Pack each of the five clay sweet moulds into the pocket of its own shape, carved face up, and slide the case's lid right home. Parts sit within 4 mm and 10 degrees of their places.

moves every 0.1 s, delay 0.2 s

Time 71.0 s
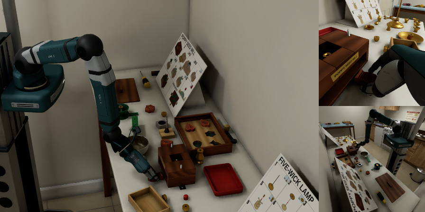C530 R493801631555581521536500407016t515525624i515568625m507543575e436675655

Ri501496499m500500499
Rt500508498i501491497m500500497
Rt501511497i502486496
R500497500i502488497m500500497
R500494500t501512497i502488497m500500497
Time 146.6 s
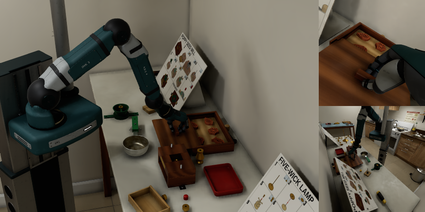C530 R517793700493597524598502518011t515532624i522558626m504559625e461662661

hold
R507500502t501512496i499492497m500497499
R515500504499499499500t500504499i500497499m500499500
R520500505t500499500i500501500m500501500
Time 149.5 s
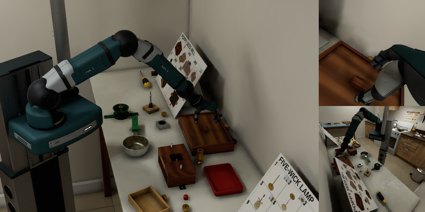C530 R549785707496598520598500519072t515503625i521590625m504589626e467673660

R481495506500498500500
R467496512500496501500
R455496519501494501500
R447497526501493500500
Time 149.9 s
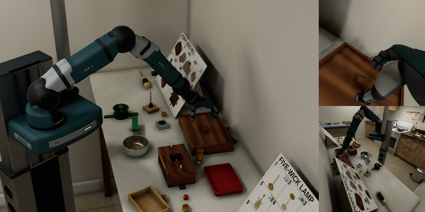C530 R544783709496598520598500521071t515504624i521590625m504589626e465668661

R443497532501491501500
R443499539501490501500
R445501544501490501500
R451505548502490501500
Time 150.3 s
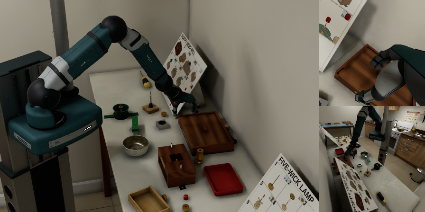C530 R523781719494598521595500531071t515504624i521590625m504589626e456660666

R456510552502490501500
R464514554501490501500
R472515552501492501500
R482513541501494501500
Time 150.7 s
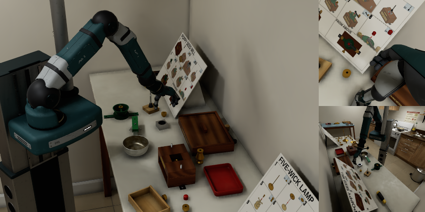C530 R502783738490597522589500545071t515504624i521590625m504589626e448660676

R489508528501496500500
R495503515
R498501505
R499500501
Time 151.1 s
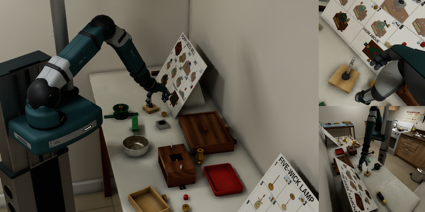C530 R494789755486597521584500554071t515504624i521590625m504589626e445668685

hold
R499501501
R497507504
R495513507500499500500
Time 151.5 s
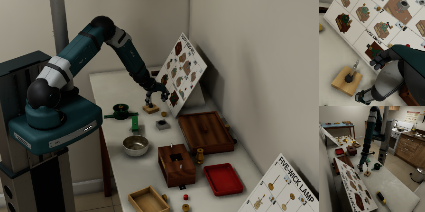C530 R493789757486597521584500554071t515504624i521590625m504589626e445669686

R494516509500499500500
R494518508500499500500
R495517506
R497516504500499500500
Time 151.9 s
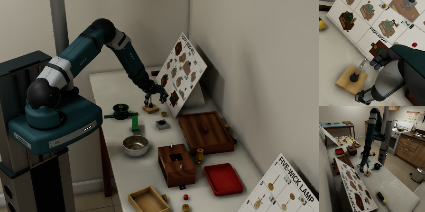C530 R491794760486597521584500555071t515504624i521590625m504589626e445673688

R498514503
R497512502
R498507502
hold
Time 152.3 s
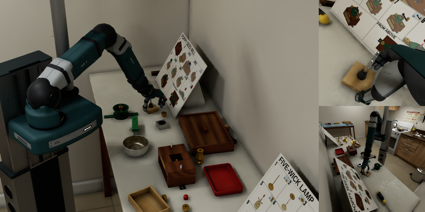C530 R490801762485597521583501556071t515504624i521590625m504589626e445679690

hold
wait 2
Rt500506500i500493500m500494500
Rt500502500i500498500m500499500
Rt500508500i500494500m500497499
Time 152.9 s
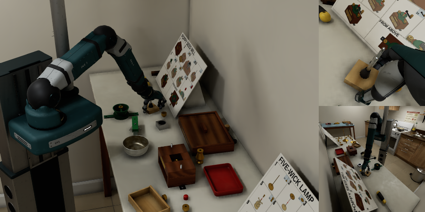C530 R490803762485597521583500556071t515504624i521590625m504589626e445680691

Rt500504500i500495500m500495500
Rt500504500
Rt500499500i500499500m500495500
Rt500504500i500497500m500499500
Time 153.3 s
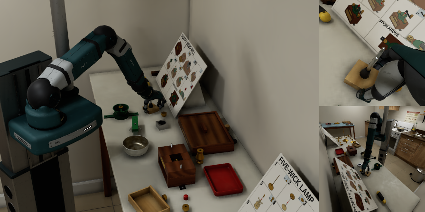C530 R490803762485597521583500556059t515510625i521584625m504585625e445680691

Rt501512499i500492500m500498499
Rt501520498i500488499m500495499
Rt501521498i500488499
Rt501521497i500486498m501492499
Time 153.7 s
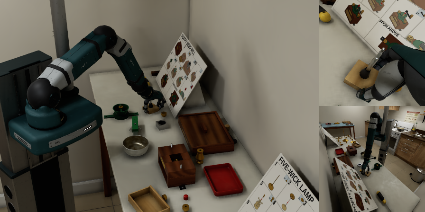C530 R490803762485597521583500556057t515510624i521582625m504582625e445680691

hold
R500499500t501520497
R500495500t501519498i499487499m500493499
R500491500t501518498i499488499
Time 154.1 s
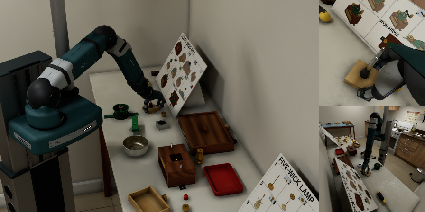C530 R490803762485597521583500556055t515512625i522581625m504582625e445680691

R500486500m500494499
R500481500t501517498i499489499
R500481500
R499485500500500500500
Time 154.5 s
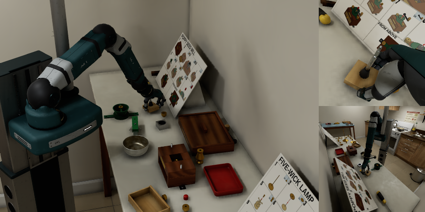C530 R490799762485597521583500556055t515512625i521581626m504582625e445678690

R499491500
hold
hold
hold
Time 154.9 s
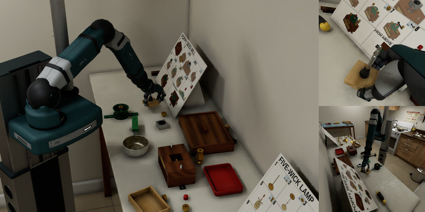C530 R490793762485597522583500556055t515512625i521581626m504582625e444673689

R503499490500501500500
R506499479500503500500
R509500469500505500500
R511500462500506500500
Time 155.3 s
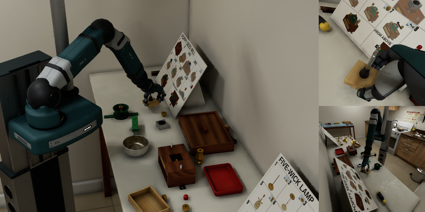C530 R491793759486597522583500555055t515512625i521581626m504582625e445671687

R513499458500507500500
R514499455500507500500
R514500455500508500500
R514500455500508500500
